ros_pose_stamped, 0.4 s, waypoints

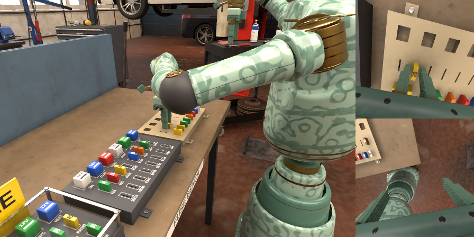R 331 -242 300, 0 0 -100, 0 -100 0, 110. L 486 144 42, 0 0 -100, 0 -100 0, 20. Base. Camera 172 838 427, 33 -84 -43, -93 -36 -1
right_pose: {position: {x: 0.3308, y: -0.2416, z: 0.2998}, orientation: {x: -1.000, y: 0.000, z: 0.001, w: 0.000}}
right_gripper: {position: 0.1100}
left_pose: {position: {x: 0.4861, y: 0.1439, z: 0.0416}, orientation: {x: -1.000, y: 0.000, z: 0.002, w: 0.001}}
left_gripper: {position: 0.0197}
base: {forward: 0.0000, left: 0.0000, turn_left: 0.000}

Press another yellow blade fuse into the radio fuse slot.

right_pose: {position: {x: 0.3307, y: -0.2409, z: 0.2996}, orientation: {x: -1.000, y: 0.000, z: 0.000, w: 0.000}}
left_pose: {position: {x: 0.4860, y: 0.1442, z: 0.0418}, orientation: {x: -1.000, y: 0.000, z: 0.000, w: 0.000}}
left_gripper: {position: 0.0000}
base: {forward: 0.0002, left: -0.0002, turn_left: 0.001}
